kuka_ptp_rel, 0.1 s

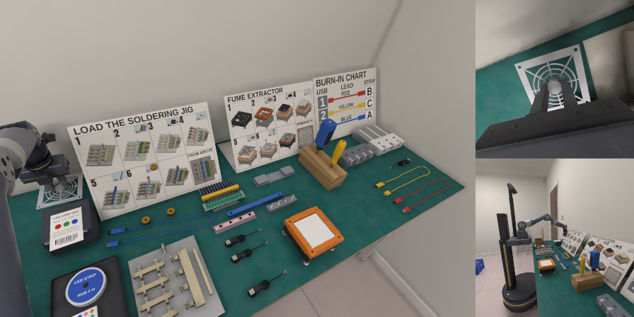R joints -5 78 34 -2 60 10, 741 52 73, 14 -2 -99, -8 -100 1, 26. Torso joints 590. Base. Camera 69 -172 701, 61 -39 -69, -47 -88 8

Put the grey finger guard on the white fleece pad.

PTP_REL {A1 -0.41, A2 -2.90, A3 3.57, A4 -0.08, A5 -0.67, A6 0.46}
GRIP(0.0)
